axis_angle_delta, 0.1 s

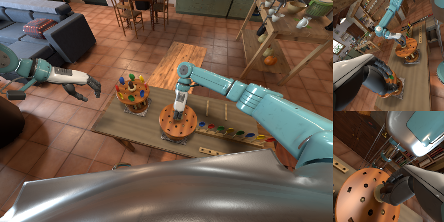R 386 -115 250, 0 -1 -100, -89 46 -1, 20, tips 15 29 124, 21 65 125, 4 65 125. L 408 249 425, 0 0 -100, -39 92 0, 28, tips 15 -25 125, 22 -68 126, 4 -68 125. Base. Camera 87 -8 782, 52 -7 -85, -13 -99 0

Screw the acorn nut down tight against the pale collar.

right position: -0.1 0.0 0.0; rotation: 0.02 0.00 -1.00 26.2; gripper: 0.6; thumb: 0.1 0.9 -0.2; index: -0.1 -0.6 -0.1; middle: 0.0 -0.3 -0.2
left position: 0.0 0.0 0.0; gripper: 2.8; thumb: 0.0 0.1 0.0; index: 0.0 0.1 0.0; middle: 0.0 0.0 0.0
base: 0.0 0.0 0.0
